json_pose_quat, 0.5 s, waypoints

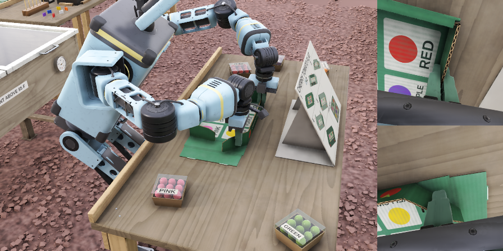R 524 -236 841, 1 0 -100, -10 -99 0, 0. L 579 50 830, -3 0 -100, 99 -11 -3, 2. Base. Camera 644 -1392 1636, -21 82 -53, 97 22 -4
{"right": {"position": [0.524, -0.236, 0.841], "rotation": [0.002, -0.999, 0.051, -0.003], "gripper": 0.000}, "left": {"position": [0.579, 0.050, 0.830], "rotation": [0.011, -0.743, -0.669, 0.011], "gripper": 0.002}, "base": [0.000, 0.000, 0.000]}

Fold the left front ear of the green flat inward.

{"right": {"position": [0.527, -0.159, 0.841], "rotation": [0.001, -0.999, 0.051, 0.001]}, "left": {"position": [0.579, 0.051, 0.828], "rotation": [0.011, -0.742, -0.670, 0.011], "gripper": 0.000}}
